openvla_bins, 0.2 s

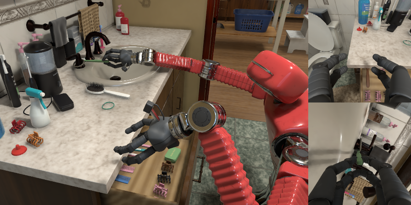R -254 -233 1359, -97 -2 25, -19 -57 -80, 6, tips 19 -11 146, 18 11 147, -18 5 145, -18 -4 145. L -71 114 695, -81 35 47, 27 -50 82, 62, tips 18 39 147, 18 -39 147, -18 -39 147, -18 39 147. Camera 1392, -1 -86 -52

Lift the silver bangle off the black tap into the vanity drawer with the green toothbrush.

127 128 127 128 128 128 0 128 128 128 128 128 128 128 128 128 128 128 128 128 128 128 128 128 128 127 128 128 128 128 128 128 128 128 128 128 128 128
